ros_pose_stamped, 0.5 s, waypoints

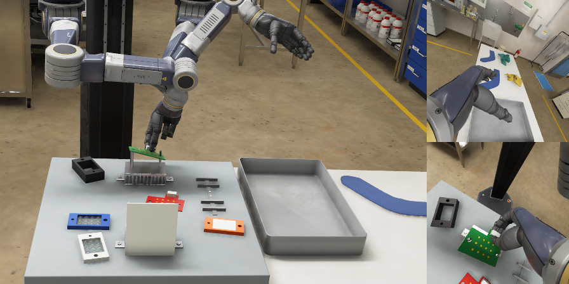R 406 -56 81, 26 -35 -90, -90 25 -35, 9, tips 15 35 124, 24 59 126, 6 59 125, -9 40 59, -21 39 54. L 451 335 345, 85 -12 -51, -11 -99 5, 96, tips 15 12 123, 21 -106 124, 4 -106 125, -13 -107 122, -28 -104 102. Base. Camera 1785 -678 815, -78 46 -42, 47 88 10
right_pose: {position: {x: 0.4057, y: -0.0556, z: 0.0807}, orientation: {x: -0.573, y: 0.789, z: -0.221, w: 0.002}}
right_gripper: {position: 0.0092}
right_thumb: {thumb_x: 0.0150, thumb_y: 0.0351, thumb_z: 0.1241}
right_index: {index_x: 0.0238, index_y: 0.0592, index_z: 0.1255}
right_middle: {middle_x: 0.0059, middle_y: 0.0593, middle_z: 0.1254}
right_ring: {ring_x: -0.0094, ring_y: 0.0399, ring_z: 0.0594}
right_little: {little_x: -0.0209, little_y: 0.0394, little_z: 0.0544}
left_pose: {position: {x: 0.4508, y: 0.3346, z: 0.3450}, orientation: {x: 0.867, y: -0.034, z: 0.495, w: 0.051}}
left_gripper: {position: 0.0960}
left_thumb: {thumb_x: 0.0150, thumb_y: 0.0120, thumb_z: 0.1231}
left_index: {index_x: 0.0211, index_y: -0.1057, index_z: 0.1242}
left_middle: {middle_x: 0.0039, middle_y: -0.1062, middle_z: 0.1253}
left_ring: {ring_x: -0.0126, ring_y: -0.1069, ring_z: 0.1215}
left_little: {little_x: -0.0281, little_y: -0.1044, little_z: 0.1022}
base: {forward: 0.0000, left: 0.0000, turn_left: 0.000}

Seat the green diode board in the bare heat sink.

right_pose: {position: {x: 0.4075, y: -0.0547, z: 0.0873}, orientation: {x: -0.572, y: 0.803, z: -0.168, w: -0.020}}
right_gripper: {position: 0.0000}
right_thumb: {thumb_x: 0.0153, thumb_y: 0.0446, thumb_z: 0.1211}
right_index: {index_x: 0.0229, index_y: 0.0535, index_z: 0.1237}
right_middle: {middle_x: 0.0055, middle_y: 0.0528, middle_z: 0.1227}
right_ring: {ring_x: -0.0102, ring_y: 0.0413, ring_z: 0.0567}
right_little: {little_x: -0.0214, little_y: 0.0414, little_z: 0.0509}
left_pose: {position: {x: 0.4511, y: 0.3347, z: 0.3447}, orientation: {x: 0.867, y: -0.034, z: 0.494, w: 0.051}}
base: {forward: -0.0002, left: 0.0001, turn_left: 0.000}
